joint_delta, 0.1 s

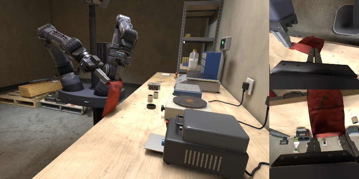R joints -38 57 22 67 3 31 -46, 434 352 176, 7 80 -60, -100 6 -4, 2. L joints 48 -15 16 113 4 61 56, 331 363 167, 30 -14 -94, -95 -4 -30, 3. Torso joints 496. Camera 1036 672 321, -92 -28 -27, -30 95 3

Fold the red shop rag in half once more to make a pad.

R472550490449493494510499 L512535463486500481451499
